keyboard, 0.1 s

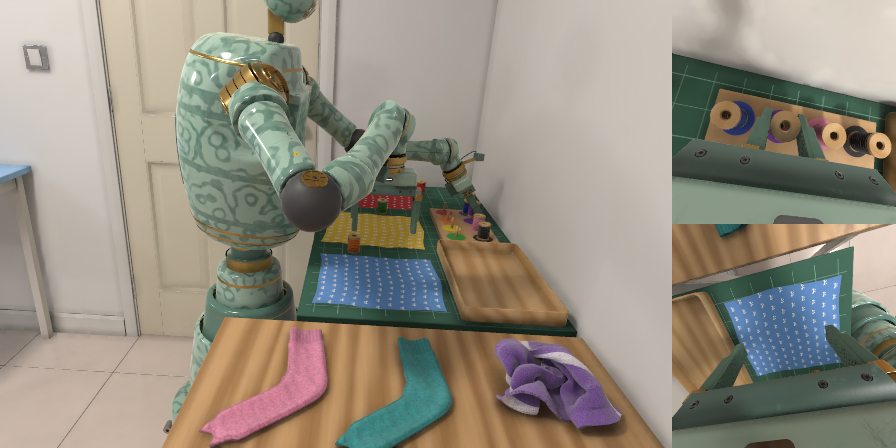R 114 358 932, 1 100 0, -100 1 4, 110. L 443 464 1381, 57 82 -2, -4 0 -100, 33. Base. Camera 521, 1 36 93, 100 -4 0

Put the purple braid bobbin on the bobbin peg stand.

L> f3 x3
